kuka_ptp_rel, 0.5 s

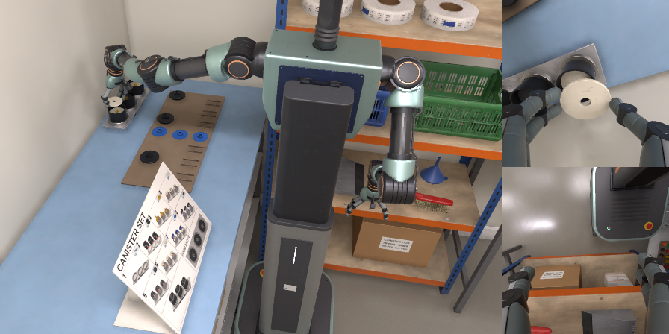R joints -42 5 105 4 -63 -89, 148 -259 736, 1 0 -100, 0 100 0, 126, tips 0 -75 146, 12 74 147, -12 74 147. L joints 10 67 43 60 -66 -65, 351 820 984, 11 24 -97, -91 41 0, 61, tips 0 40 146, 12 -38 147, -12 -38 146. Torso joints 845. Base. Camera -1177 23 2070, 74 10 -66, 17 -99 3

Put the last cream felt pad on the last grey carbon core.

R: PTP_REL {A1 -0.89, A2 0.06, A3 0.43, A4 0.01, A5 0.80, A6 0.06}
L: PTP_REL {A1 -2.79, A2 1.27, A3 1.24, A4 2.73, A5 0.90, A6 0.59}
L: GRIP(56.6)
SET_base({forward 115.6, left 6.1, turn_left 0.07})
